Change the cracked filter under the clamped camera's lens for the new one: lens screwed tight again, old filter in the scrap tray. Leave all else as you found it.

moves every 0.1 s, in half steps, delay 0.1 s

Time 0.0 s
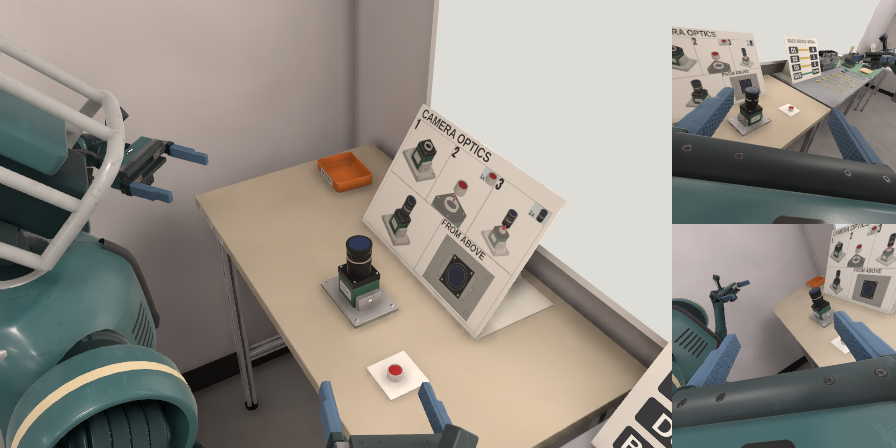C537 R508641360480508598595525517110e463676276 L434644474593507464464504407110e346699467

hold
B505502497
B517505491
B532510483
B543513477
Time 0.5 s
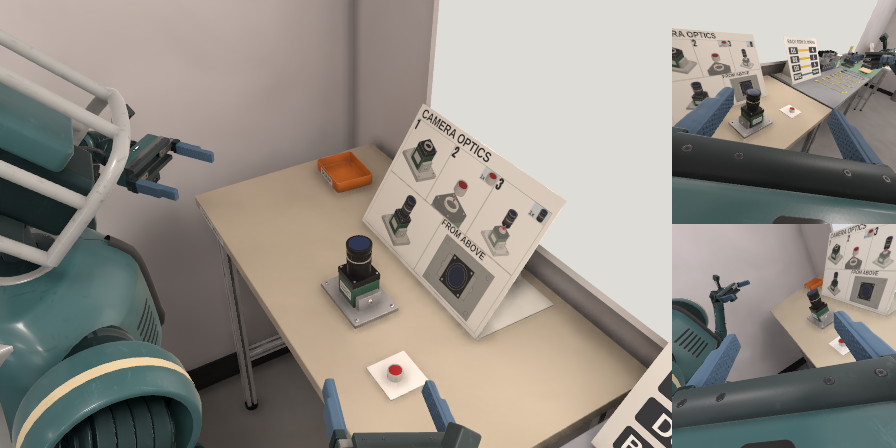C537 R511641362482508598596525515110e463676278 L438643477593507463463504407110e349699470

B545513476
B538511480
B524507487
hold
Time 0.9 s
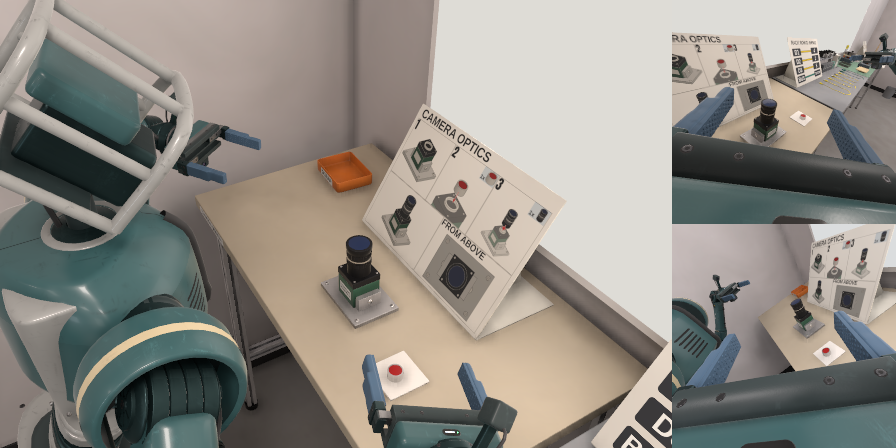C537 R522641369489508599596525509110e469676288 L458644489590507457457503410110e367699487

hold
hold
hold
hold
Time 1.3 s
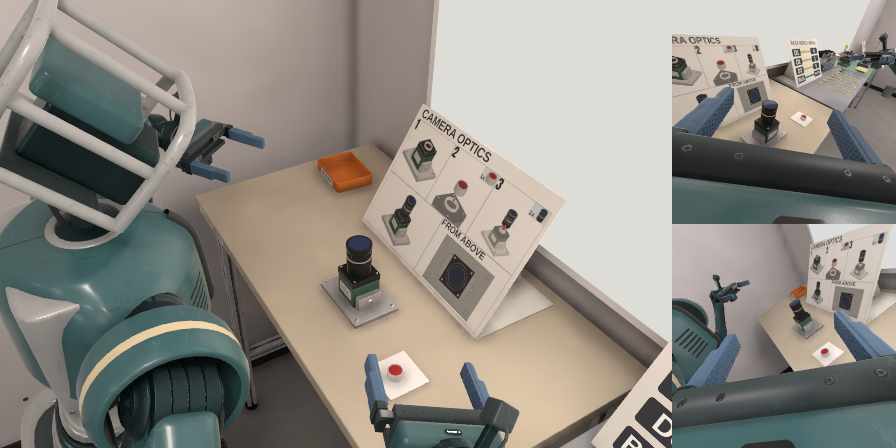C537 R522641369489508599596525509110e469676289 L458644489590507457456504410110e369699489

hold
R511508511501500508465
R526518526499502516500
R542528541500502524500
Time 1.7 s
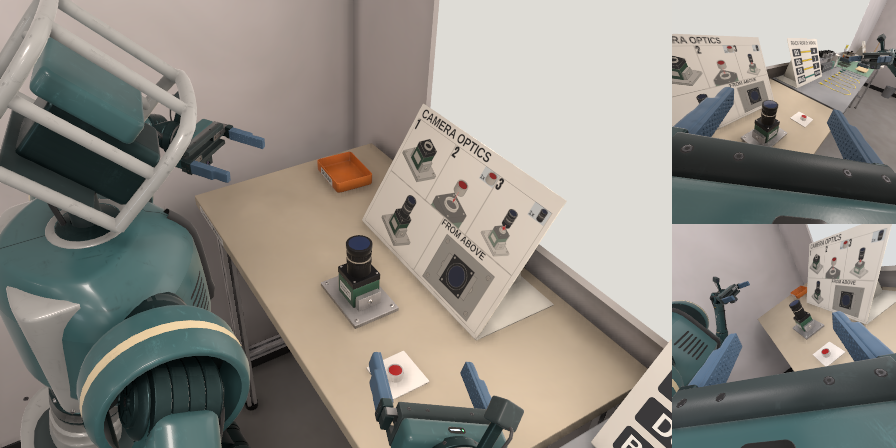C537 R524642370489508599595529509102e470676289 L458644489590507457456504410110e369699489

R553536554501502534500
R560542565500502544500
R558542573498502550500e568444500
R548538572498502548500e565450507
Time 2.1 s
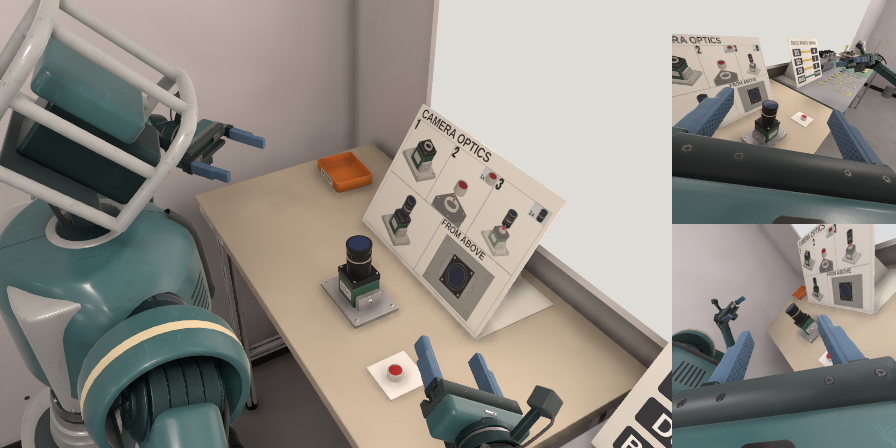C537 R535650383487505599584554508075e479669288 L458644489590507457456504410110e369699489

R538532567500502544500e559464515
R530528566498504542500e552488526
R524528570496504545500e549508536
R517528587488504551500e552516544
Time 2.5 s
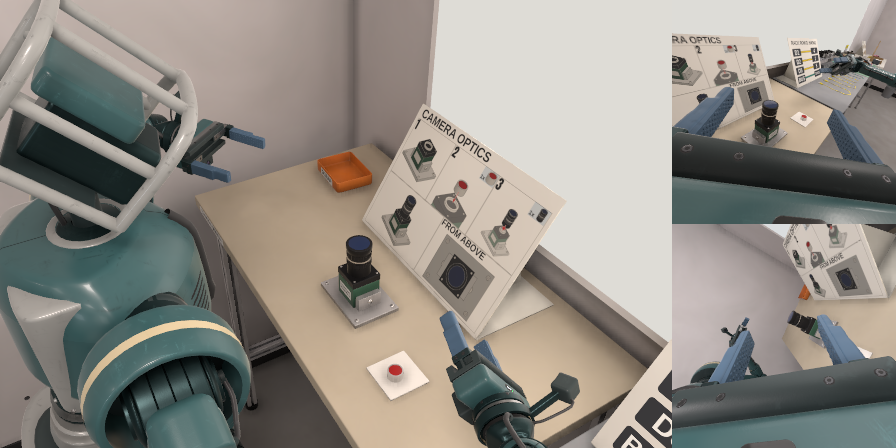C537 R543657397488502599562578506075e493662292 L458644489590507457456504410110e369699489

R511530599479506558500
R500528590464512553500
R493524577454516546500
R487518563451518538500
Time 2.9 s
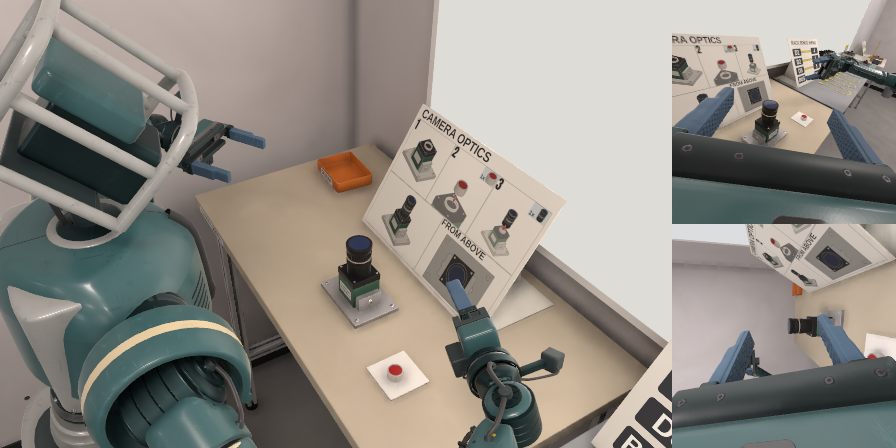C537 R544663416490517598527595486075e504663301 L458644489590507457456504410110e369699489

R485516561451520534500
R481514560451522532500
R477512562451524534500
R471512565449528534500
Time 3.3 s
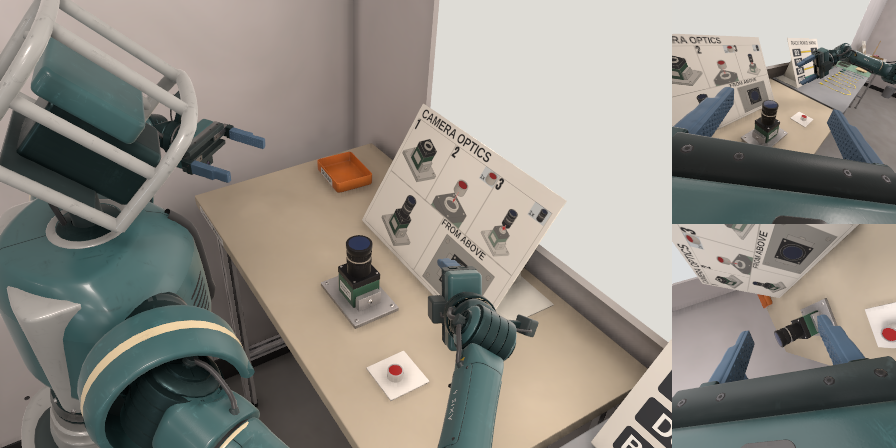C537 R540667430495549587498587451075e516654311 L458644489590507457456504410110e369699489

R462510571447534533500
R454506578442540531500
R445502581440546529500
R437498582440550527500
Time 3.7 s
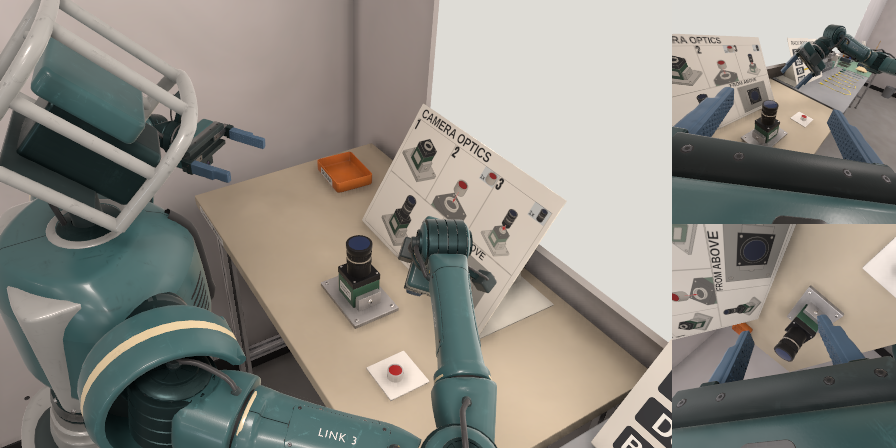C537 R532669446499579561464557426075e528646335 L458644489590507457456504410110e369699489

R431494580442552523500
R428492576443552517500
R432490568449548512500
R441490557457542508500
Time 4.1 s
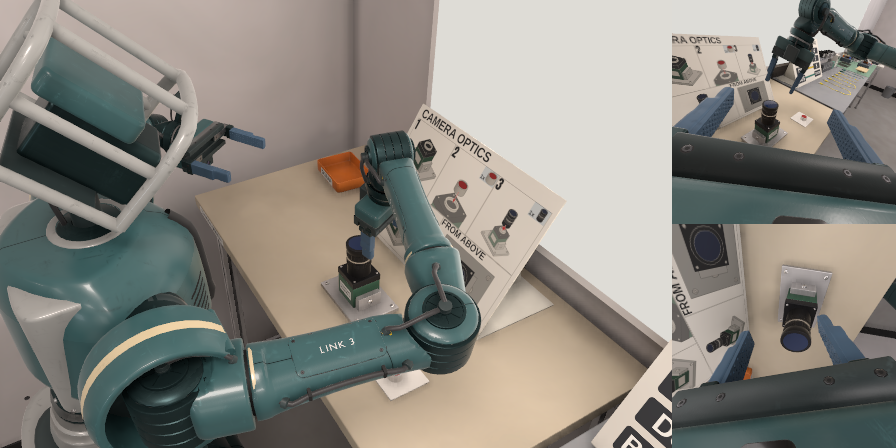C537 R517668463501597522430516431075e528633374 L458644489590507457456504410110e369699489

R455492542466532505500
R470494527478520502500
R485496513490510501500
hold
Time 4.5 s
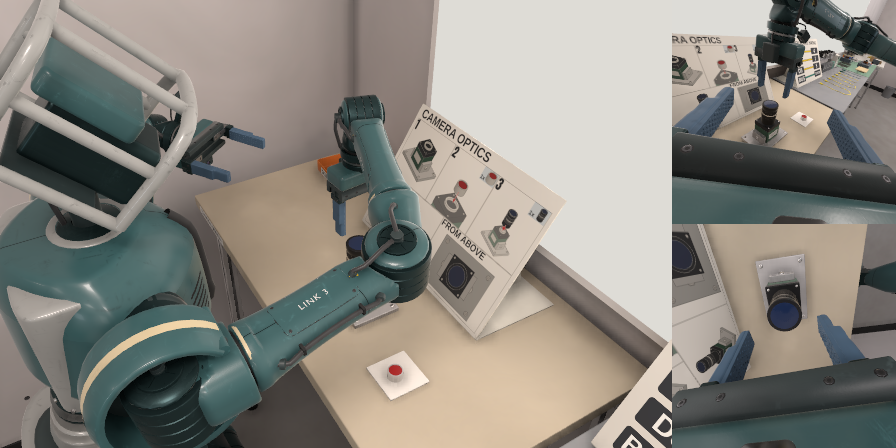C537 R508666470500600500416500445075e517626396 L458644489590507457456504410110e369699489

hold
hold
R500514500500502500490
R502530500
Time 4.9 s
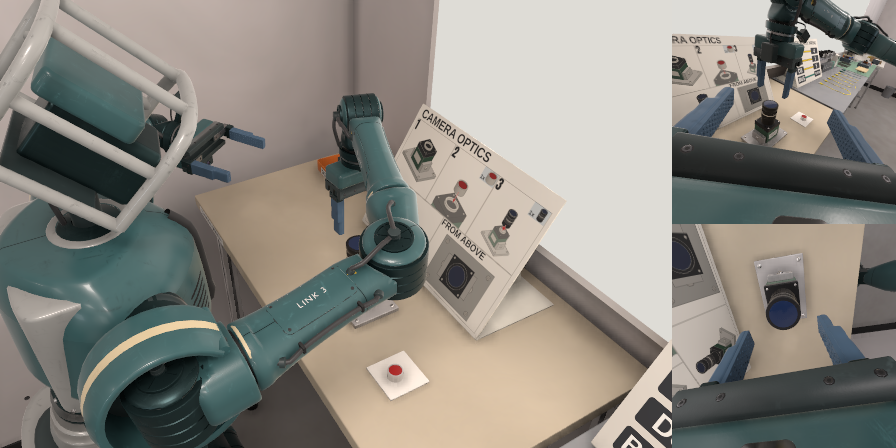C537 R508666471500600500416500446075e516626398 L458644489590507457456504410110e369699489

R502548498502504500500
R500556498502506500500
R500562498502506500500
R500556500502504500500
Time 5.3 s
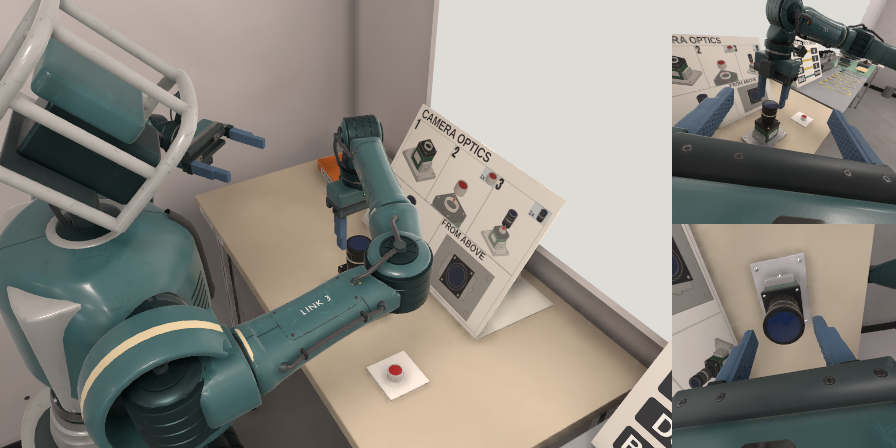C537 R508677470500600501414500449065e518630396 L458644489590507457456504410110e369699489

R502544498500504500500
R500530498
R500516500
hold
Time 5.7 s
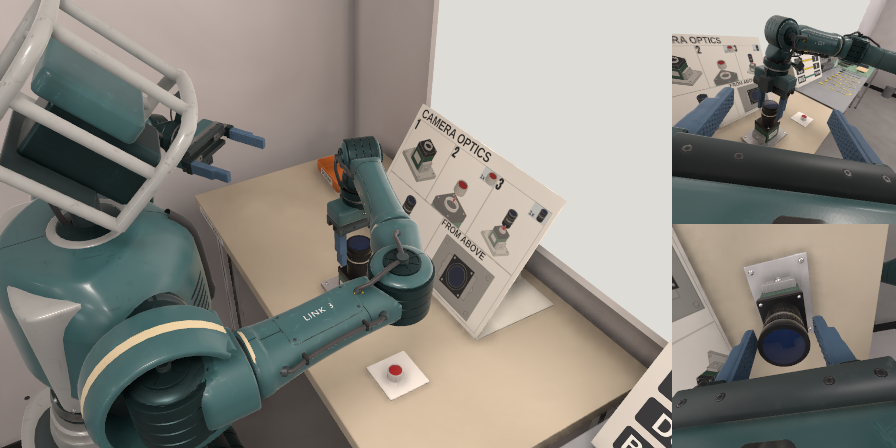C537 R508685470500600501413500451065e518635396 L458644489590507457456504410110e369699489

hold
hold
R500500500500484500474
R500500500500460500500
R500500500500428500500
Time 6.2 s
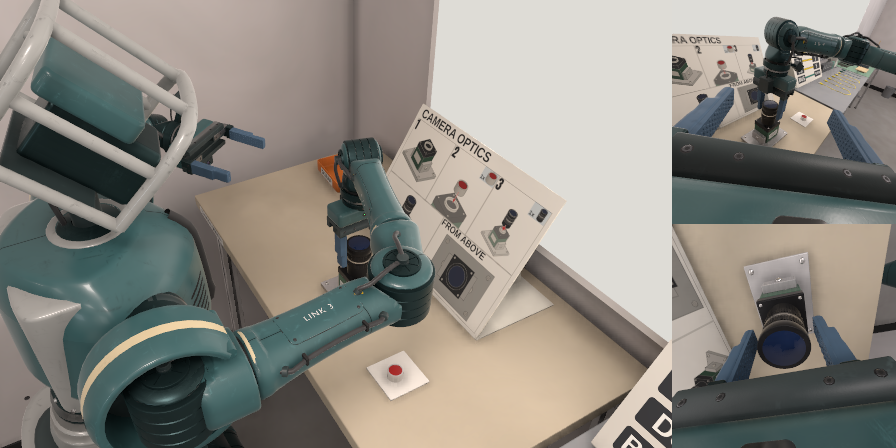C537 R509686470500600501415500447065e518636396 L458644489590507457456504410110e369699489

R500498500500402500500
R500498500500392500500
R500500500500386500500
R500500500502388500500
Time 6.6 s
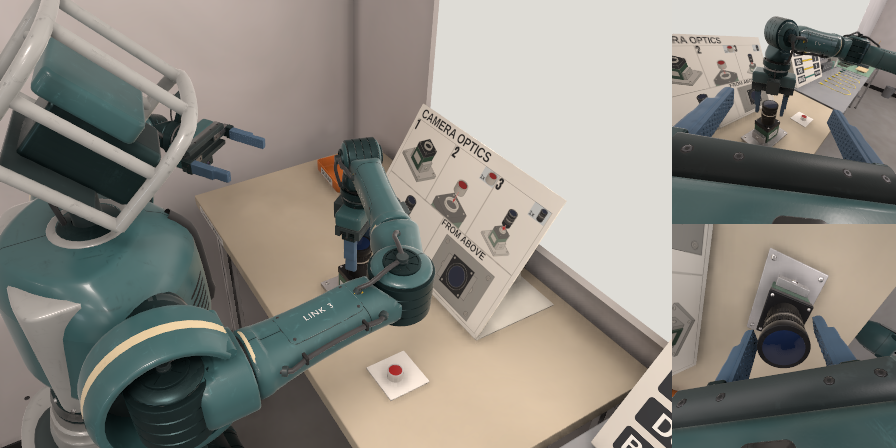C537 R509686470500600501465501406061e518636396 L458644489590507457456504410110e369699489

R500500500502386500500
R498500498500386498500
R498500498500384498500
R498500498500384500500
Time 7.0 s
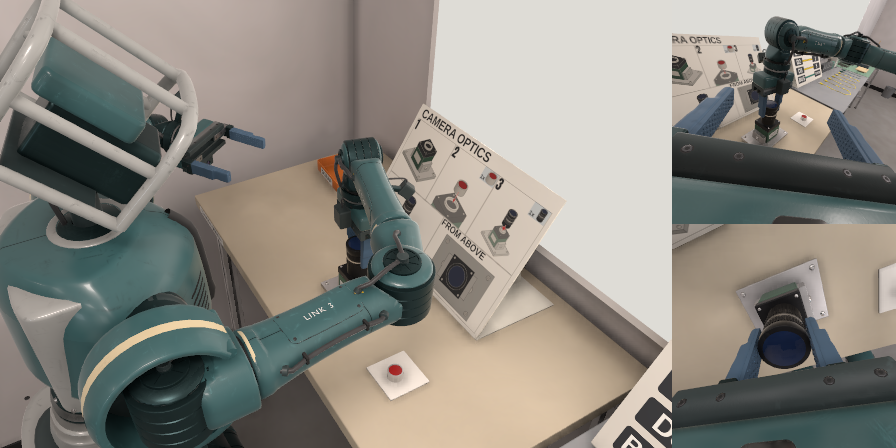C537 R509686470500600501545501411049e519635396 L458644489590507457456504410110e369699489

R498500496498384500500
R500500496498388500500
R500500496500388498500
R500500496500388498500
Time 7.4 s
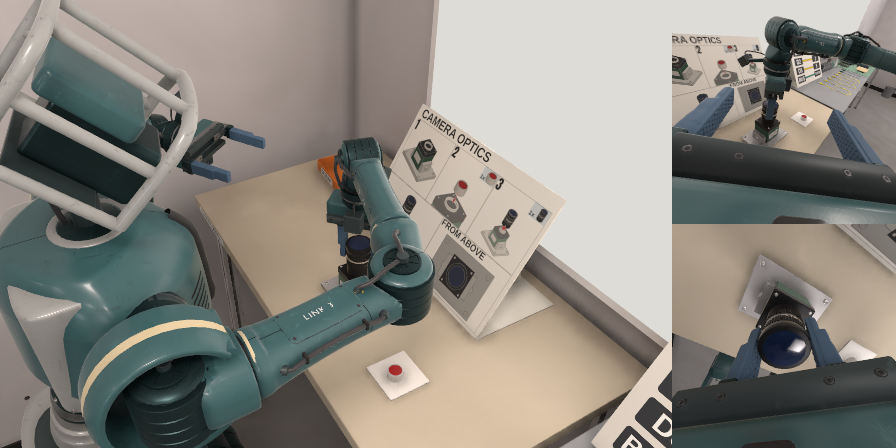C537 R509686471500600502597500476049e519635396 L458644489590507457456504410110e369699489

R502500496498388498500
R502500496498386498500
R502500496500386498500
R504500496500386498500
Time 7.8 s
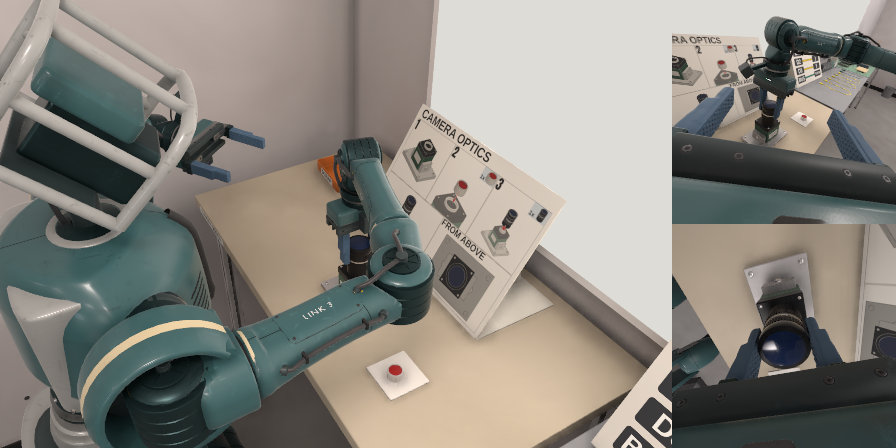C537 R508686471500600501583499556049e518635396 L458644489590507457456504410110e369699489

R504500498500388498500
R504500498500386498500
R504500498502386498500
R504500498502386498500
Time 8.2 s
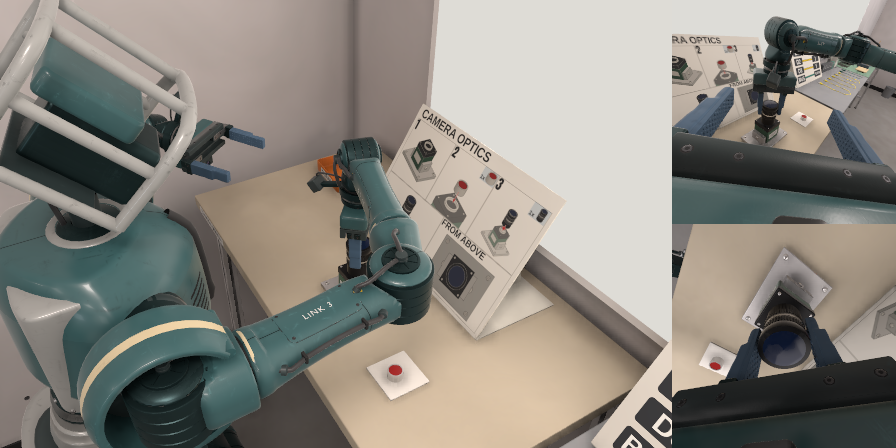C537 R508686470500600501513499599049e518635396 L458644489590507457456504410110e369699489

R504500500502386500500
R504500500500388500500
R504500500500386500500
R504500500500386500500
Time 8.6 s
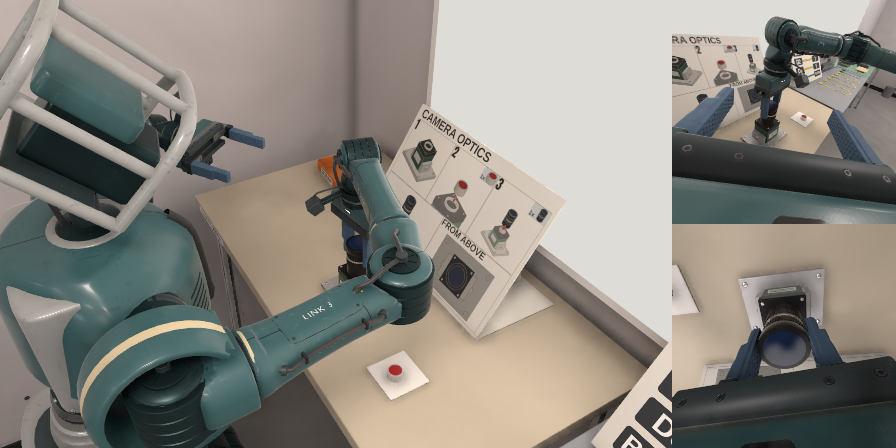C537 R508685470500600501434499575049e518635396 L458644489590507457456504410110e369699489

R502500502500394500500
R502500502500432500500
hold
hold
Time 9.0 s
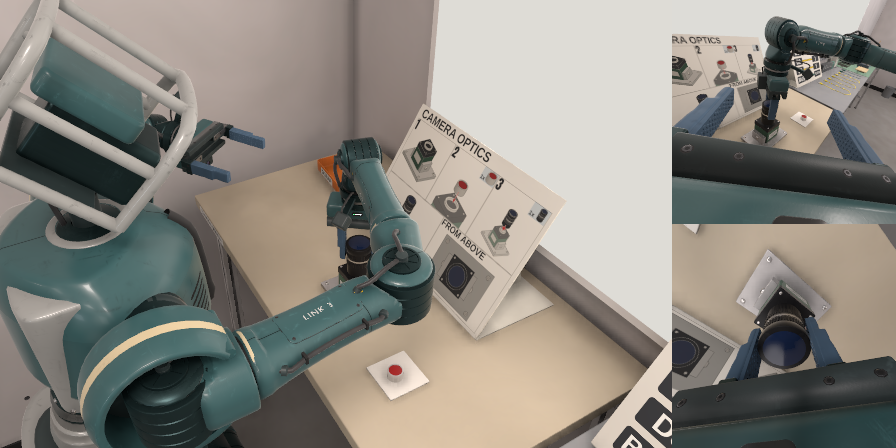C537 R508685470500600501401500515049e519635395 L458644489590507457456504410110e369699489

hold
R502500502500548500510
R502500502500596500508
R500500500500616500500
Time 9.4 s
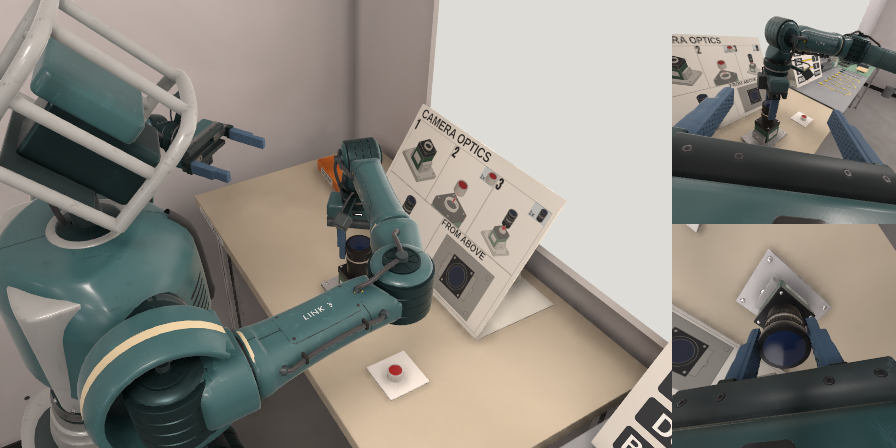C537 R509685470500600501403500526055e519635395 L458644489590507457456504410110e369699489

R498500500502616500500
R500500500502616500500
R500500500500616500500
R500500500500618502500
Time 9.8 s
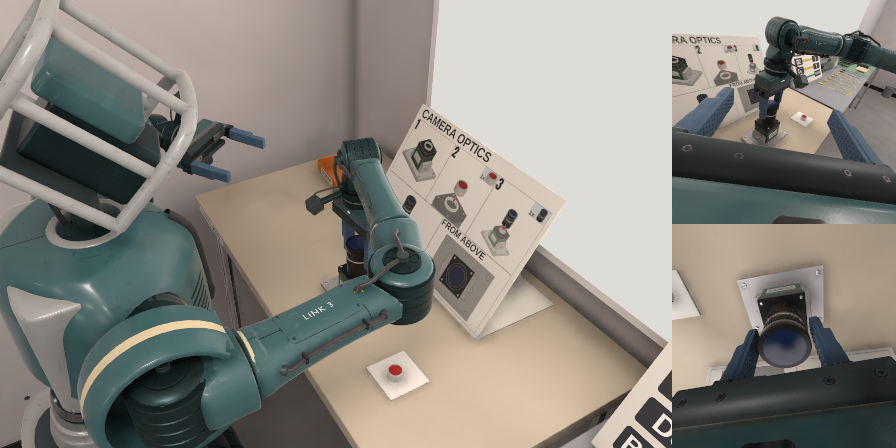C537 R509686470500600502456499590057e519635395 L458644489590507457456504410110e369699489

R500500500500618502500
R500500500500618500500
R500500500500614500500
R500500500500614500500
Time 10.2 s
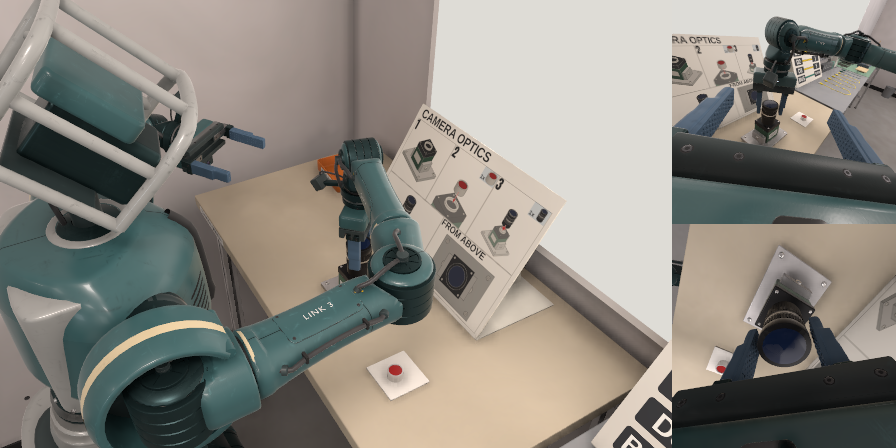C537 R509686470500600501541499591057e519634395 L458644489590507457456504410110e369699489

R500500500500616500500e500506500
R500500500500616500500
R500500500500616500500
R500500500500618500500
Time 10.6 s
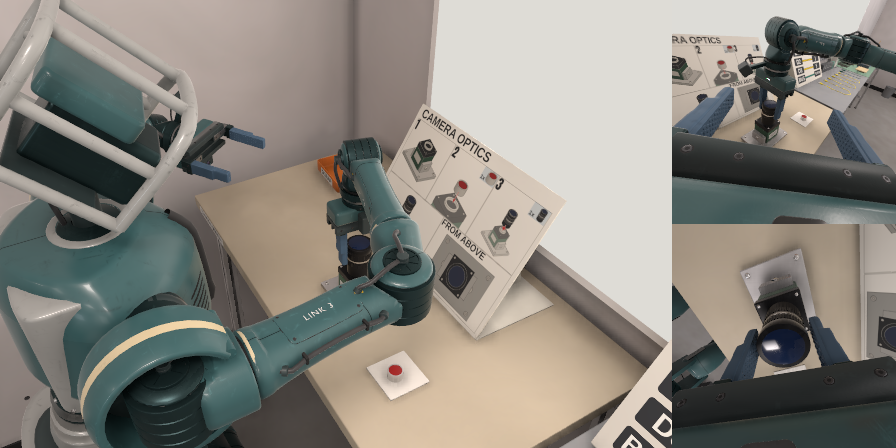C537 R509686470500600501596500529057e519635395 L458644489590507457456504410110e369699489

R500500500500616500500
R500500500500616500500
R500500500500616500500
R500500500500616500500
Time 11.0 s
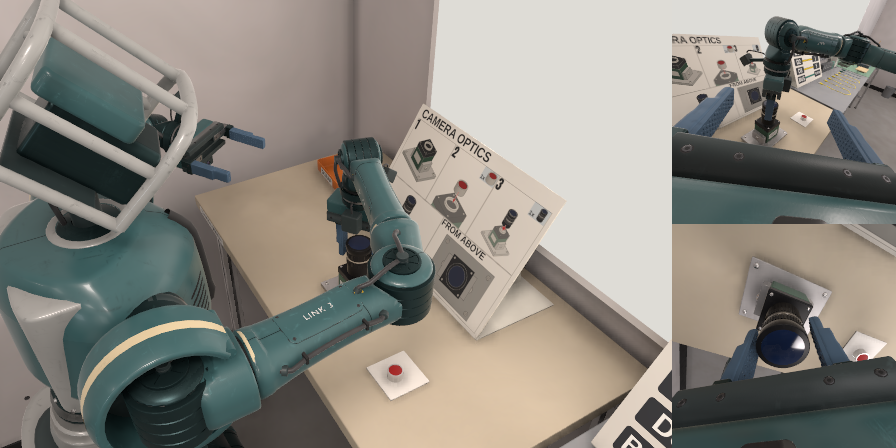C537 R509686470500600501584500445057e519635395 L458644489590507457456504410110e369699489

R500500500500614500500
R500500500500616500500
R500500500500616500500
R500500500500616500500
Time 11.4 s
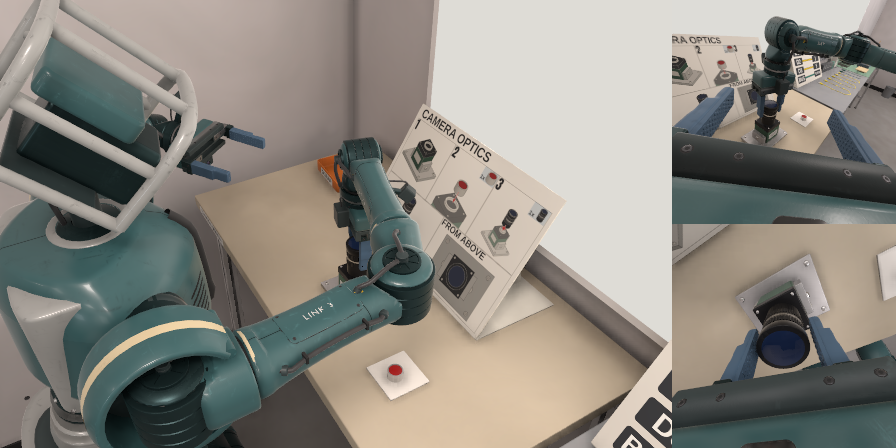C537 R509686470500600501513501401057e519635395 L458644489590507457456504410110e369699489

R500500500500618500500
R500498500500616500500
R500498500500610500500
R500500500500568500500
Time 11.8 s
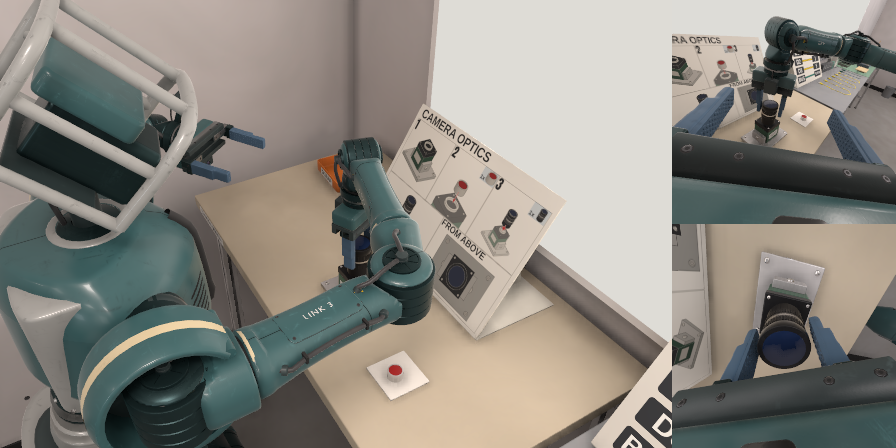C537 R509685470500600501433501426057e519635395 L458644489590507457456504410110e369699489

R500502500500524500500
hold
hold
R498500500500482500482
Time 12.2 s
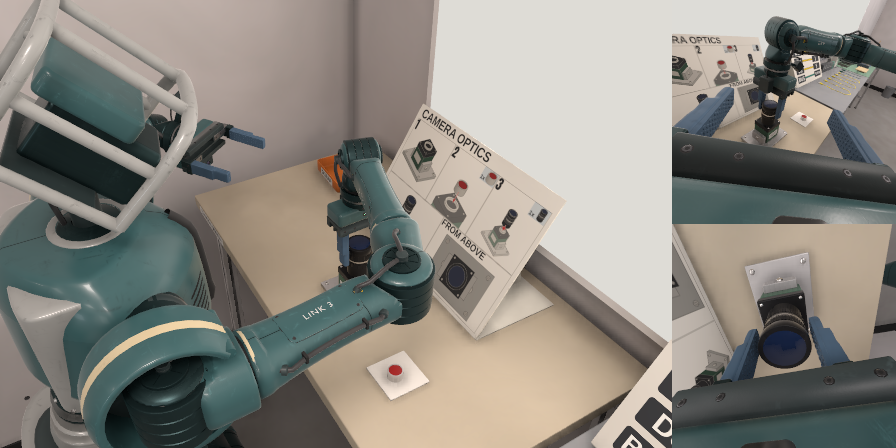C537 R509686470500600501414501450057e519635395 L458644489590507457456504410110e369699489

R498498500500460500500
R500498500500428500500
R500498500500402500500
R500498500500390500500
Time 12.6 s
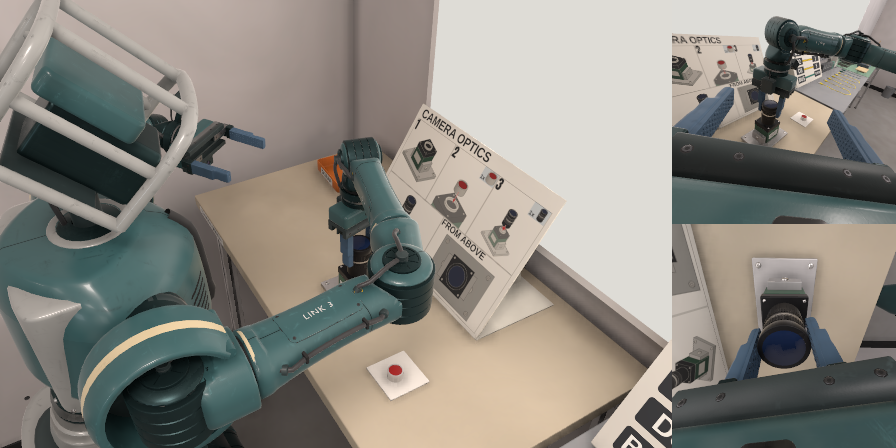C537 R509686470500600501432501427049e519635395 L458644489590507457456504410110e369699489

R500498500500388500500
R500498500500386500500
R500498500500388500500
R500498498500388500500
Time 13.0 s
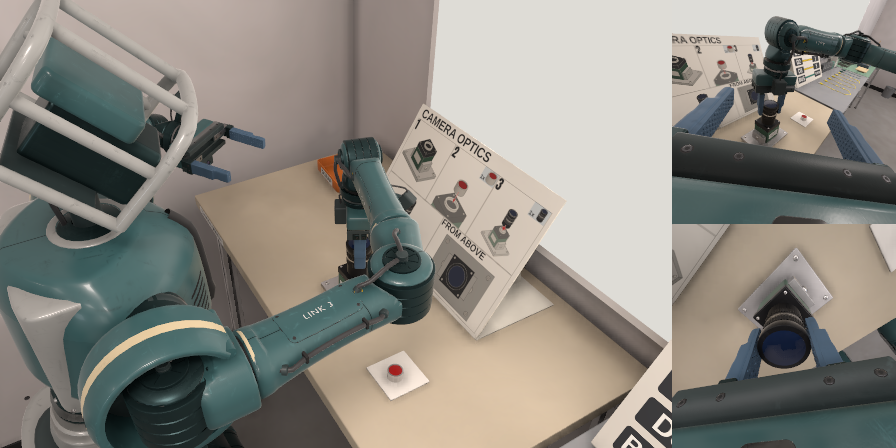C537 R509686470500600501508501400049e519635395 L458644489590507457456504410110e369699489

R500498498500386500500
R500498498500384498500
R500498498500386498500
R500498498500386498500
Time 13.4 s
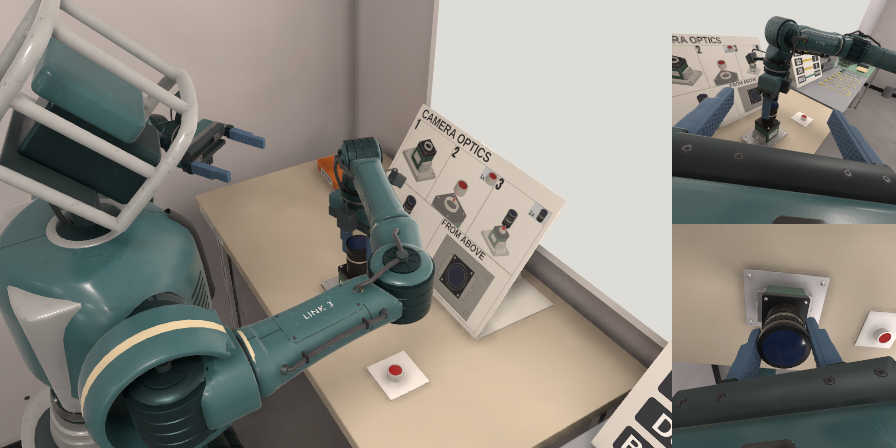C537 R509685470500600501580501440049e519635395 L458644489590507457456504410110e369699489

R500498498500388498500
R500498498500388498500
R500498498500388498500
R502498498500388498500
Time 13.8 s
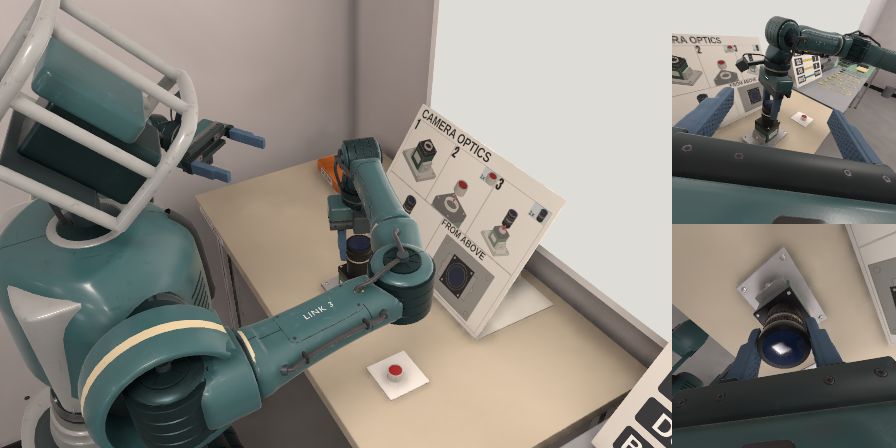C537 R508685470500600502598500519049e519635395 L458644489590507457456504410110e369699489

R502498498500386498500
R502498498500386498500
R502498498500386498500
R502498498502386498500
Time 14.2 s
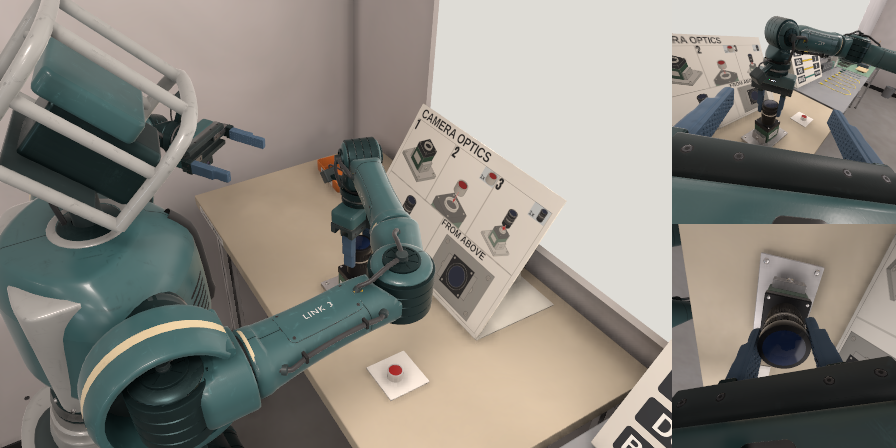C537 R508685470499600501551499586049e519635395 L458644489590507457456504410110e369699489

R502498498502386498500
R502498498502386498500
R502498498502388500500
R502498498500386500500
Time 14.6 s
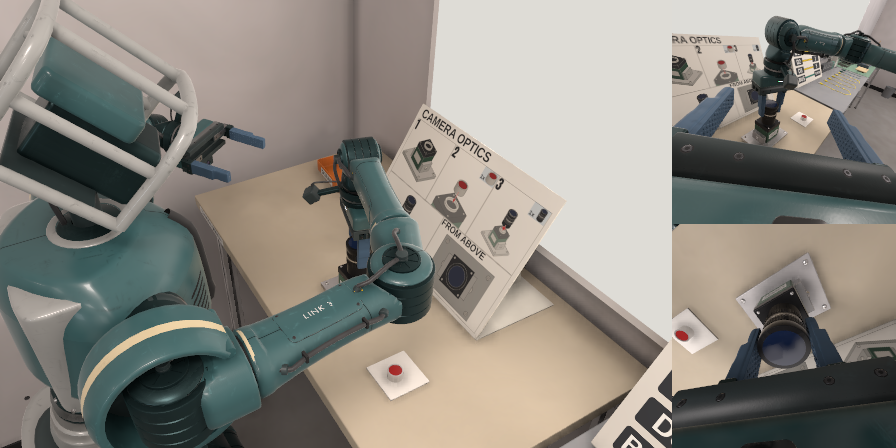C537 R508685470500600501470499595049e519635395 L458644489590507457456504410110e369699489

R500498498500388500500
R500498500500386500500
R500498500500396500500
R500498500500434500500
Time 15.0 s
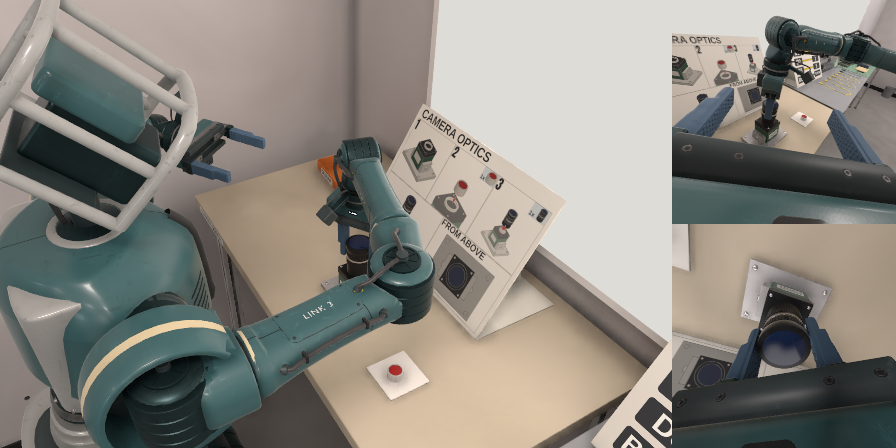C537 R508685470500600501409500541049e519635395 L458644489590507457456504410110e369699489

R500500500500476500500
hold
hold
R500500500500548500510
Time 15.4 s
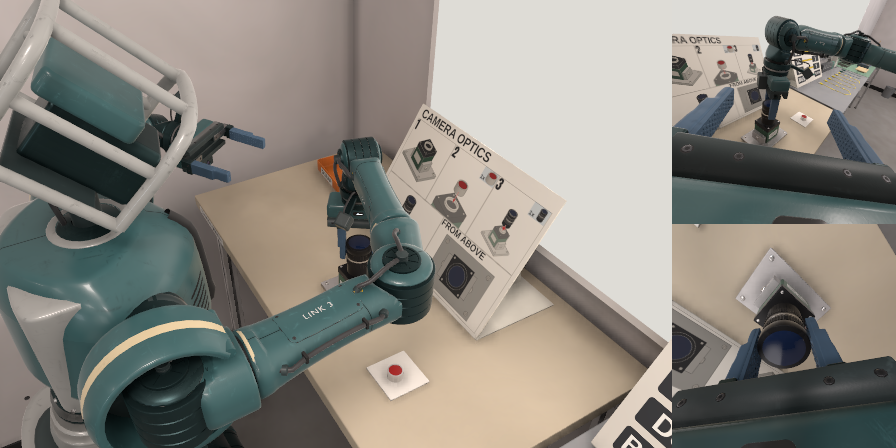C537 R508685470500600501401500513049e519635395 L458644489590507457456504410110e369699489

R500500500500596500508
R500500500500614500500
R500500500500616500500
R500500500502616500500
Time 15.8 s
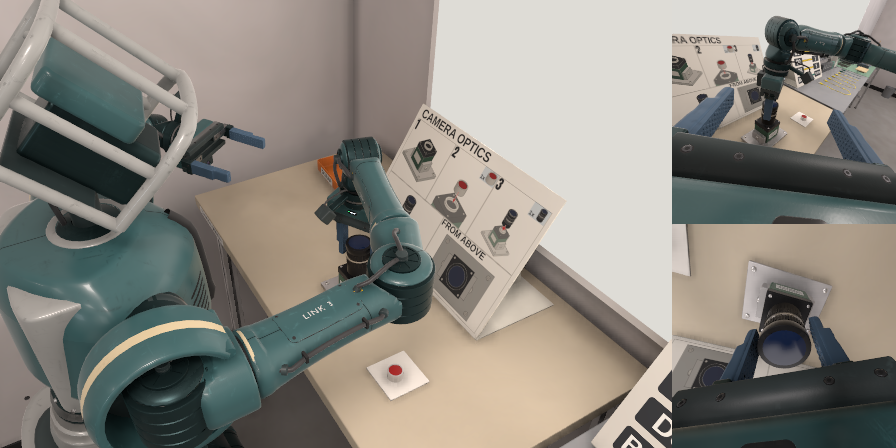C537 R508685470500600501423499563057e519634395 L458644489590507457456504410110e369699489

R500500500502616500500
R500500500500616502500
R500500500500616502500
R500500500500614500500e500506500
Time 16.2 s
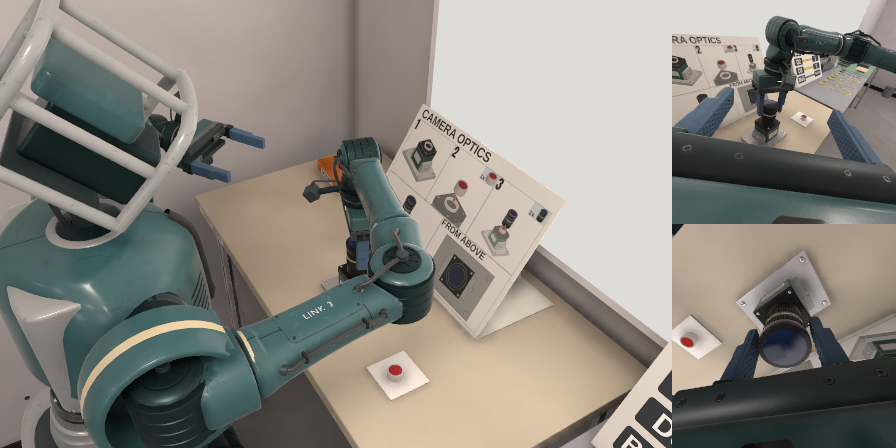C537 R508685470500600502499498600057e519634395 L458644489590507457456504410110e369699489

R500500500500616500500
R500500500500616500500
R500500500500616500500
R500500500500616500500
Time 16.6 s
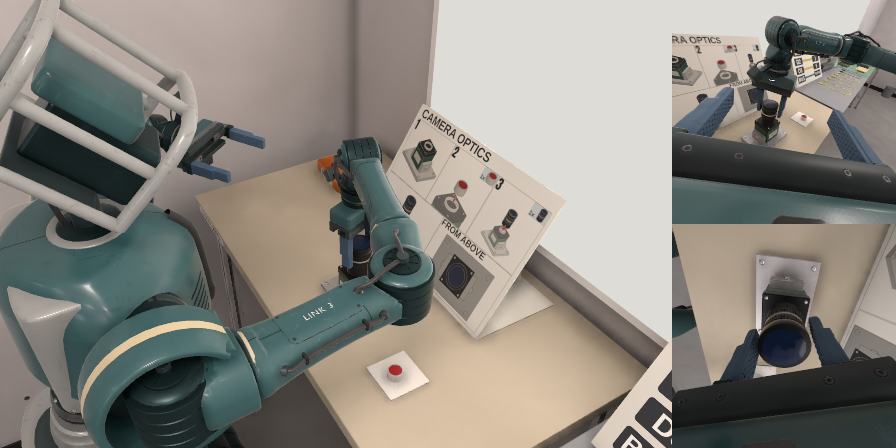C537 R508685470500600501575499566057e519635395 L458644489590507457456504410110e369699489

R500500500500618500500
R500500500500616500500
R500500500502616500500
R500498500502614500500
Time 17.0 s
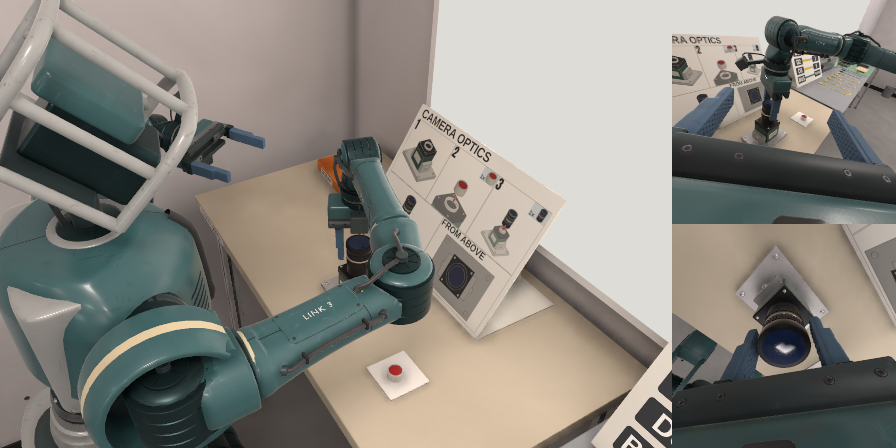C537 R508685470500600501599500486057e518635396 L458644489590507457456504410110e369699489

R500498500500618500500
R500500500500618500500
R500502500500618500500
R500500500500616502500
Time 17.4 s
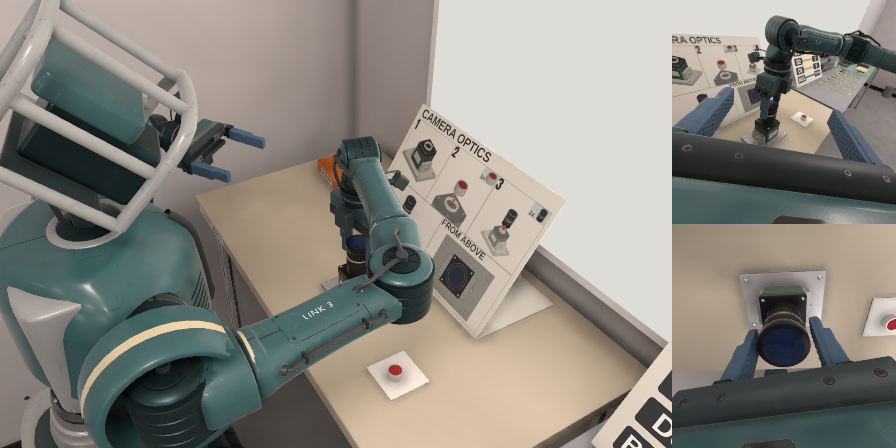C537 R508685470501600501554501416057e519635395 L458644489590507457456504410110e369699489

R500500500500618502500
R500500500500616500500
R500500500500614500500
R500500500500614500500
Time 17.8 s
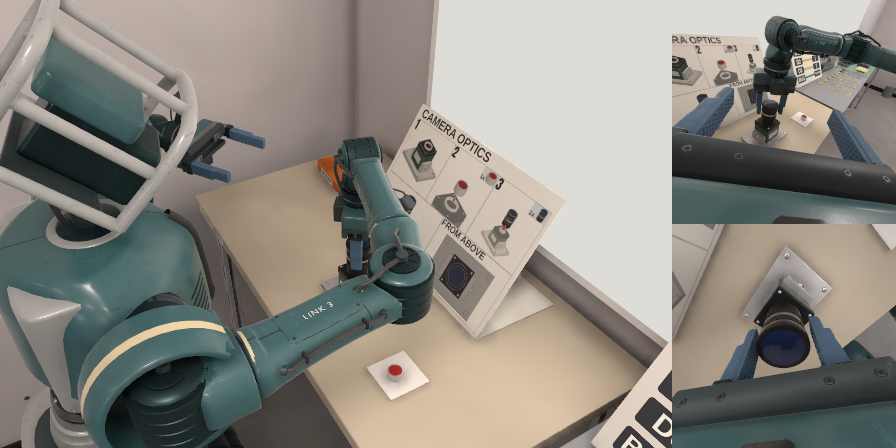C537 R508685470500600501470501405057e519635395 L458644489590507457456504410110e369699489

R500500500500608500500e500506500
R500500500500568500500
R500500500500524500500
hold
